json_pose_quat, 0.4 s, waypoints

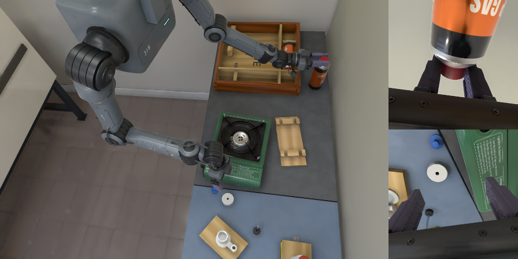R 383 -212 147, 16 0 -99, 0 100 0, 94. L 619 486 193, 96 29 0, -29 96 0, 34. Base. Camera 576 -583 1262, -31 41 -86, 90 41 -13
{"right": {"position": [0.383, -0.212, 0.147], "rotation": [0.078, -0.001, 0.997, 0.000], "gripper": 0.094}, "left": {"position": [0.619, 0.486, 0.193], "rotation": [0.701, -0.101, 0.698, 0.103], "gripper": 0.034}, "base": [0.000, 0.000, 0.000]}

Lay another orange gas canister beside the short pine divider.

{"left": {"position": [0.619, 0.486, 0.198], "rotation": [0.700, -0.101, 0.699, 0.103], "gripper": 0.000}}
